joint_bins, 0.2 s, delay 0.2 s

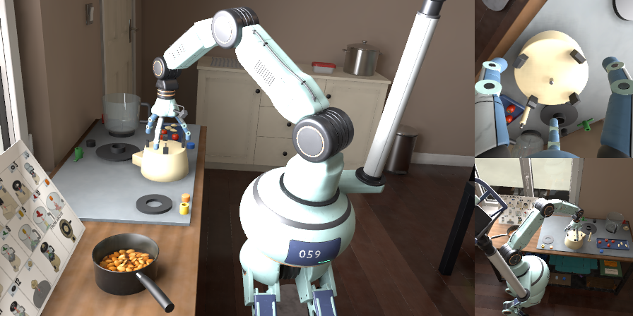R joints 143 56 78 9 54 -67, -520 -372 145, 0 -2 -100, 16 -99 2, 142, tips 0 -85 144, 76 43 144, -75 43 144. Torso joints 207. Base. Camera 912 -442 694, -90 21 -39, 20 98 9

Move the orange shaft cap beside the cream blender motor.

125 114 151 130 120 132 228 128 130 128 123 125 128 135 124 128 128 128 128 128
